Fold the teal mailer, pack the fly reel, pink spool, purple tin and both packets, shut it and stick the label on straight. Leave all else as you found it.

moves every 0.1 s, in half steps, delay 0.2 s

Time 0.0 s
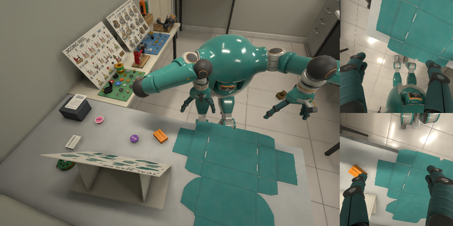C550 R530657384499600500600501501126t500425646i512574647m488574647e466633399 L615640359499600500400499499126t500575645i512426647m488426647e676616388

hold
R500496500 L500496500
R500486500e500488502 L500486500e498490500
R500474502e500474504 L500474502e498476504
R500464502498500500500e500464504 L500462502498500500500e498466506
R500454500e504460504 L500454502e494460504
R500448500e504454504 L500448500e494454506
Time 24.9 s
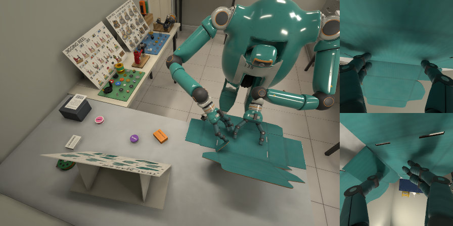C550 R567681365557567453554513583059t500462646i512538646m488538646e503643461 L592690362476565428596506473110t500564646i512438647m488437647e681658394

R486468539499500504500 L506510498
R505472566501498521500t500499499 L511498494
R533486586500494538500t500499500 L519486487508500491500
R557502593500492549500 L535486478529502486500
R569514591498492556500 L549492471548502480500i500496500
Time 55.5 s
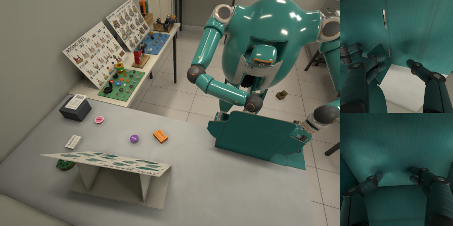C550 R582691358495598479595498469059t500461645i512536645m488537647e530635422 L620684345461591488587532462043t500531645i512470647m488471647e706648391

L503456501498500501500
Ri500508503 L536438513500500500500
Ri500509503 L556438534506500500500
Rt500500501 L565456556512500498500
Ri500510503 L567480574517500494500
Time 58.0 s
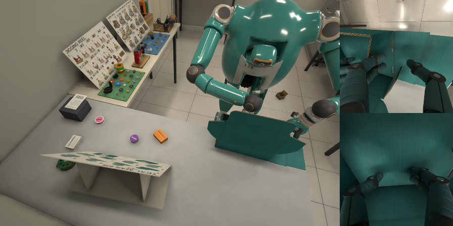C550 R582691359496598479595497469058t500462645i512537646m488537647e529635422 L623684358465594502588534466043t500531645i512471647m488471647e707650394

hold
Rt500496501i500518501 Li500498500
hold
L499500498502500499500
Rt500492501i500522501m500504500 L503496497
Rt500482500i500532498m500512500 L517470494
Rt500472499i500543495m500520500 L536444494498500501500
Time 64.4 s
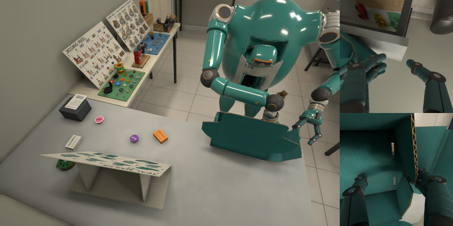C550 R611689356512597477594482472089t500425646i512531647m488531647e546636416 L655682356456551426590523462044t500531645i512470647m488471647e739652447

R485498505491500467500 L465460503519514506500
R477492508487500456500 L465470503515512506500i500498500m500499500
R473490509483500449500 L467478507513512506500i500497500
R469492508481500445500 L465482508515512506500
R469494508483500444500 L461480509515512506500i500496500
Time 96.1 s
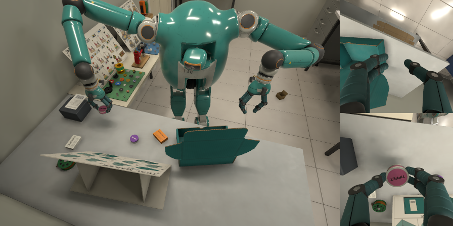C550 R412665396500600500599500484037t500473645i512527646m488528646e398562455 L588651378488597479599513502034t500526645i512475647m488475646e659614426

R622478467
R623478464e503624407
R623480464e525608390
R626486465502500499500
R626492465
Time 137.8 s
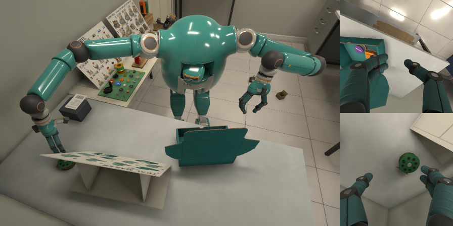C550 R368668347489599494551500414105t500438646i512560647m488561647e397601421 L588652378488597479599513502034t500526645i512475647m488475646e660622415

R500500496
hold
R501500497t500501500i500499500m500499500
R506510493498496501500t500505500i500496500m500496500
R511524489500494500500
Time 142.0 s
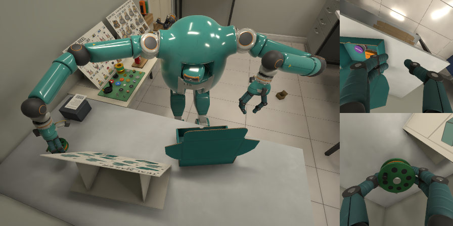C550 R372667347488599492554500416060t500460645i512536647m488539646e398601421 L588652378488597479599513502034t500526645i512475647m488475646e660622415

R585478590502488499500
R613480556501488497500
R628482527501488497500
R634482509501488497500
R636482502502488499500
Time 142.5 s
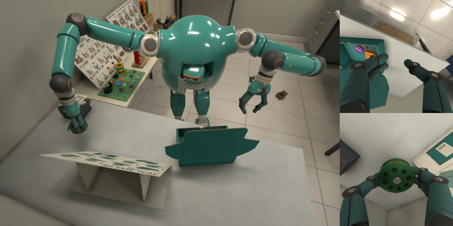C550 R392662370489599491562500421060t500460645i512536647m488539646e398579445 L588652378488597479599513502034t500526645i512475647m488475646e660622415

R636482502500488500500
R634482503499488498500
R634482503501488497500
R633484501502488499500
R632486498502488499500e501576401
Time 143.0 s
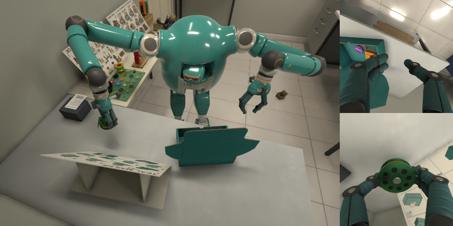C550 R428657371490599490570500429060t500460645i512536647m488539646e398581442 L588651378488597479599513502034t500526645i512475647m488475646e660622415

R632490493499488498500e522576383
R633496484499488498500e542578369
R633506478502488499500e567576359
R630510470502488499500
R630516466500488500500e597540382
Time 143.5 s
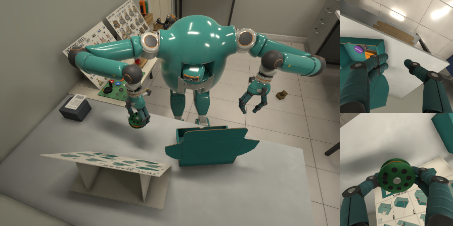C550 R464654368491599489578500437060t500460645i512536647m488538646e401601414 L588651378488597479599513502034t500526645i512475647m488475646e660622415

R630516464499490498500e604518401
R630518464499490498500e607502415
R629522462499488498500e611498426
R626522461499488498500e613504438
R620536461499490498500
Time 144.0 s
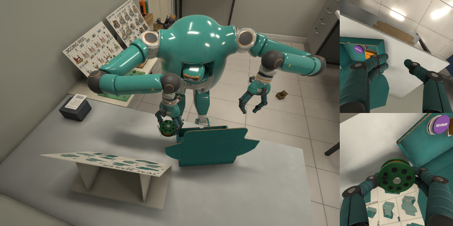C550 R499659359492599489584500445060t500460645i512536647m488539646e427610383 L588652378488597479599513502034t500526645i512475647m488475646e660622415

R607556462499490498500
R574584464
R537602469
R512598476499498498500
R502580482
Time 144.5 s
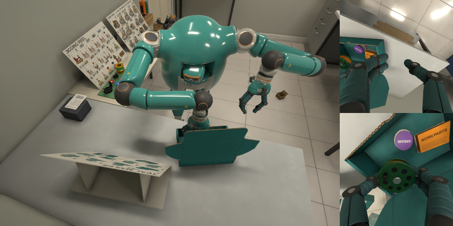C550 R525674349493599488588501452060t500460645i512536647m488539646e455617372 L588652378488597479599513502034t500526645i512475647m488475646e660622415

R498556488
R500534494
R499516496
hold
hold
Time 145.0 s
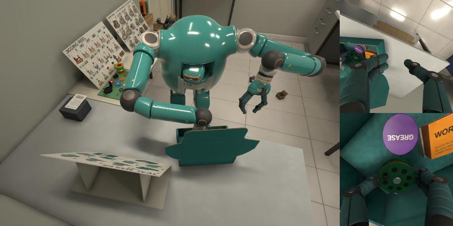C550 R526690346494599488588500453060t500460645i512536647m488538646e458627373 L588651378488597479599513502034t500526645i512475647m488475646e660622415

hold
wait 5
Rt500510499i500490499m500492499
Rt500499500i500499500m500499500
Rt500499500i500502500m500501500
Rt500498500i500503500m500503500
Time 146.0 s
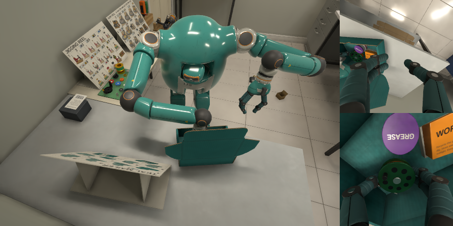C550 R526691345494599488588500453060t500460645i512536647m488539647e458627373 L588652378488597479599513502034t500526645i512475647m488475646e660622415

Rt500498500i500504500m500504500
Rt500493500i500510500m500508500
Rt500487500i500514500m500513500
Rt500490500m500510500
Rt500495500i500507500m500505500
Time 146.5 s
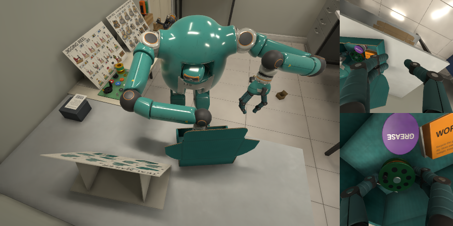C550 R526690345494599488588500453073t500454645i512543647m488545647e458627373 L588651378488597479599513502034t500526645i512475647m488475646e660622415

hold
Rm500499500
R498498501
hold
R500498500
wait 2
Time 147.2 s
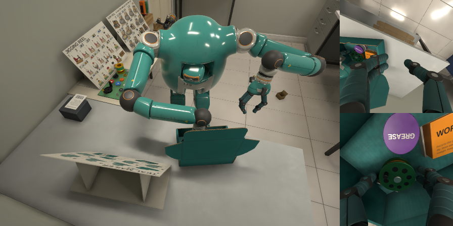C550 R526690346494599488588500453088t500447645i512552647m488552647e457627373 L588652378488597479599513502034t500526645i512475647m488475646e660622415

R500490500
R500472500e500478496
R500448504
R500426511
R500414517
R498414524
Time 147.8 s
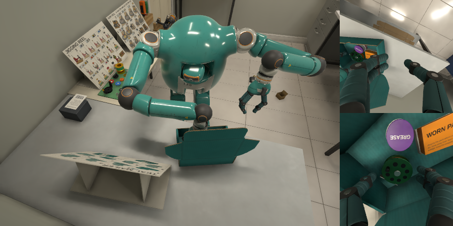C550 R526682346494599488588499453088t500447645i512552647m488552647e457623372 L588651378488597479599513502034t500526645i512475647m488475646e660622415

R498428524
R498448518
R500470511
R501488504
hold
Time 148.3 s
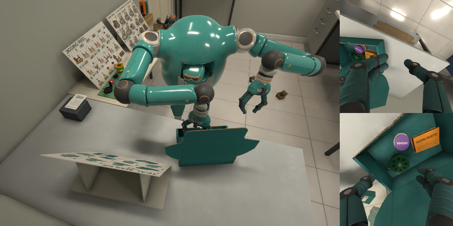C550 R525663351494599487588499453088t500447645i512552647m488552647e456614371 L588652378488597479599513502034t500526645i512475647m488475646e660622415

R500500500
hold
R500502500 L500502500
R500504500e501490504 Le500498504
R500506500e502482510 L500504500e499490513
Re502476516 Le499482520
Re503476520 Le498482524
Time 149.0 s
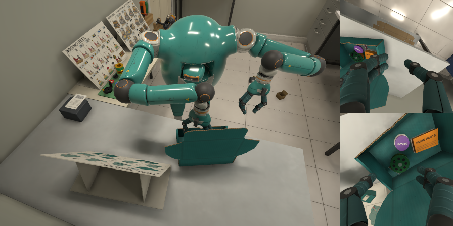C550 R526663352494599488588500453088t500447645i512552647m488552647e456612371 L588652378488597479599513502034t500526645i512475647m488475646e660622416

Re504472522 Le497480525
Re505470526 L500502500e495478527
R500502500e508472527 L501500502e495480526
R500498500e507476525 Le494482524
R500500500e505484519 L501500502e496488517
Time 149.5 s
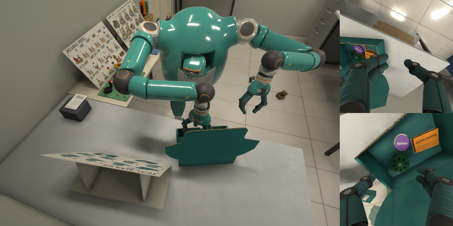C550 R526663352493599488588500453088t500447645i512552647m488552647e457605377 L588652378488597479599513502034t500526645i512475647m488475646e660617422

R500498500e502490512 Le497492510
R500500500
hold
hold
hold
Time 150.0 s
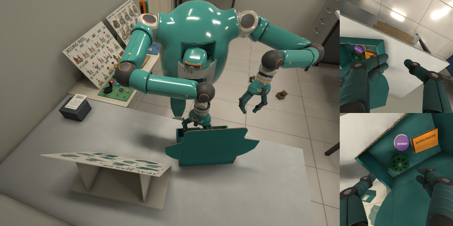C550 R526663352494599488588500453088t500447645i512552647m488552647e458600381 L588652378488597479599513502034t500526645i512475647m488475646e659614426

hold
R481484501507508489500t500508500i500494500m500493500 L501494485496514501500t500502500i500498500m500498500
R458468501514514475500t500512500i500489500m500488500 L503488467491530504500
R436456501520520463500 L503482452488546507500t500502500
R424448503523526453500t500507500i500489500m500488500 L503478441486556508500
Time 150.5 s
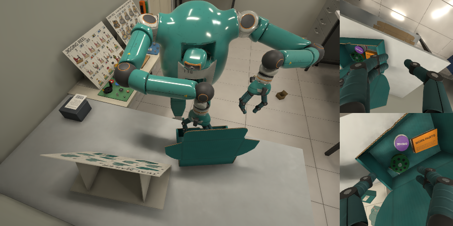C550 R524662352496599490587498451086t500448645i512552647m488551647e455601381 L588651377486597479599513498034t500526645i512474647m488475646e659614426

R420442502526530450500t500504500i500489500m500488500 L504476437484560508500
R420442502528528449500t500504500i500488500m500488500 L503478435482562509500
R420442502528528449500t500509500i500489500m500494500 L505478434482562509500
R420444502528528449500t500512500i500494500m500495500 L505478434484562508500
R420446502528528449500t500501500i500498500m500498500e428506570 L503476435484562508500
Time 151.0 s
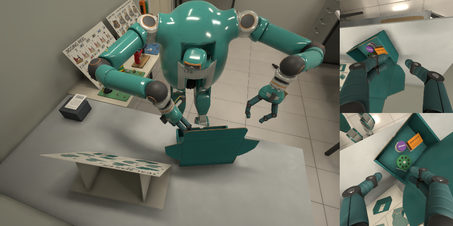C550 R506648353537593507567479429057t500460645i512535647m488533647e426602394 L588646361468592478584517449038t500528645i512473647m488473647e659613425

R425448500528528449500t500505499i500494499m500492499 L503478435482562509500
R445454489528528449500t500504500i500498500m500498500 L505478434482562509500
R467466476528528449500t500507499i500495499m500496499 L503484435483560506500
R495478459528526449500t500502500i500501500m500501500 L489502436483558506500
R516486445528528449500t500501500i500501500 L472524442486552508500
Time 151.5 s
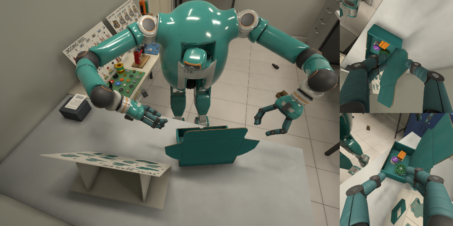C550 R487633353577562511534475409040t500469645i512526647m488526646e408606412 L589639344449585489540512409038t500528645i512473647m488473647e650614414

R531492439528528449500 L461548465491532504500
R541494438528528449500e548588486 L457558488494512500500
R560494439524526455500e560592484 L468548499
R578496447520522463500e568580481 L481528501
R587498463512514476500e562558479 L491514499
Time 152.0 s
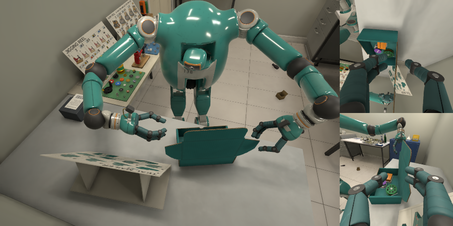C550 R492628338598518499500493400037t500472645i512527647m488526646e415623410 L581647333443582501504504400038t500528645i512473647m488473647e636617403

R580500481
R559500493
R535498497
R516500498
hold
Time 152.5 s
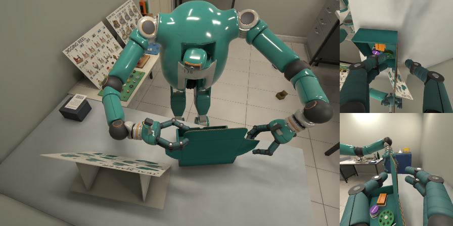C550 R512627329599500489489503401037t500472645i512527647m488527646e429635405 L578651333443582500505503400038t500528645i512473647m488473647e635619403

hold
hold
Rt500503500i500496500m500496500 Lt500496500i500505500m500504500
Rt500504500i500495500 Lt500495500i500506500m500505500
Rt500504500i500495500m500495500
Rt500504500i500495500m500495500 Lt500495500i500506500m500505500
